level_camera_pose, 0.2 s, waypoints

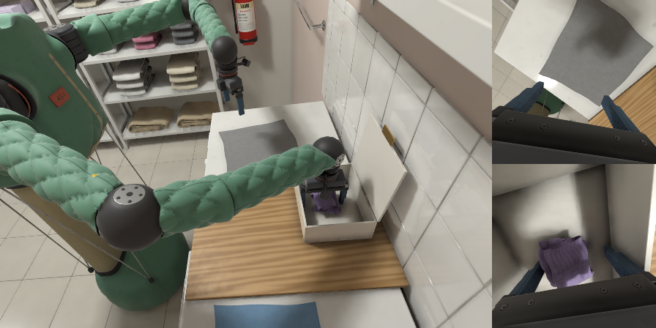R 159 727 558, 0 100 0, -100 0 -1, 110. L -112 565 918, 0 100 0, 48 0 -88, 110. Camera 750, -8 69 72, 99 12 0
R540682389500600500400500499110 L472641480500600500548500412110

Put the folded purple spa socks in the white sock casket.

R536681389500600500400500499110
